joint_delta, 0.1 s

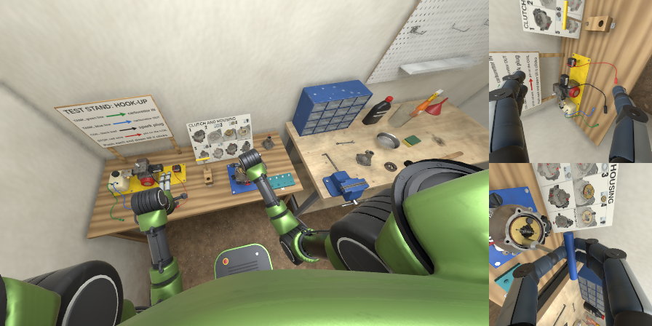R joints -17 0 109 -6 -97 24, 577 -128 1100, 80 -11 -59, 59 -8 81, 7, tips 0 -13 144, 12 11 146, -12 12 146. L joints 4 -18 136 0 -108 0, 447 247 1147, 76 5 -64, -64 -4 -76, 126, tips 0 75 145, 12 -74 147, -12 -74 147. Torso joints 842. Base. Head -12 58. Camera 99 -14 1834, 52 -11 -85, -21 -98 0

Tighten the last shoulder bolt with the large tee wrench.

R464527470470483653493t500526485i500481491m500479490 L500499501500500500500 B500500500
